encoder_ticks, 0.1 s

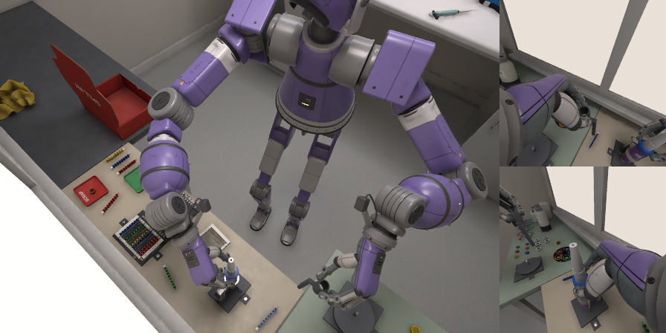R joints 83 24 -66 67 97 -50 7, 580 23 967, -33 53 -78, 85 52 -1, 17, tips 15 24 124, 15 69 125, 6 43 72, -10 40 64. L joints 50 55 -21 122 41 -71 87, 541 225 1078, 36 -55 -75, -84 -54 0, 20, tips 15 -29 125, 21 -64 125, 4 -64 125, -12 -60 122. Torso joints 477. Base. Camera 751 128 1737, -51 -22 -83, -45 89 4
2995,2326,1292,2809,3154,1474,2127,17,15,24,124,15,69,125,6,43,72,-10,40,64,2613,2675,1812,3435,2518,1246,3042,20,15,-29,125,21,-64,125,4,-64,125,-12,-60,122,477,0,0,2048

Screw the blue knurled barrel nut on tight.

2987,2403,1225,2992,2902,1607,2531,2,16,40,121,17,53,121,6,43,69,-10,40,61,2612,2674,1812,3434,2517,1246,3042,5,16,-39,123,21,-57,123,4,-62,124,-12,-60,122,477,0,0,2048
